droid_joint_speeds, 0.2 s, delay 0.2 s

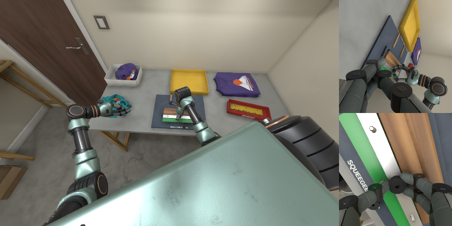R joints 8 6 96 6 -104 48, 461 -269 856, 0 0 -100, 67 -74 0, 15, tips 0 -16 144, 12 16 145, -12 16 146. L joints 22 0 84 58 -88 110, 573 36 1008, 18 -85 -50, 10 -49 87, 0, tips 0 -29 139, 12 -24 155, -12 -20 153. Torso joints 806. Base. Camera 117 -30 1554, 48 -23 -85, -42 -91 0

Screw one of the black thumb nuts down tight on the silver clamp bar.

[0.02, 0.01, -0.03, 0.01, 0.00, 2.12, 1.00, 0.000, 0.000, 0.000, 0.000, 0.000, 0.000, 0.000, 0.000, 0.000, 0.00, 0.00, 0.00, 0.00, 0.00, 0.00, 1.00, 0.000, 0.000, 0.000, 0.000, 0.000, 0.000, 0.000, 0.000, 0.000, 0.000, 0.000, 0.000, 0.00]
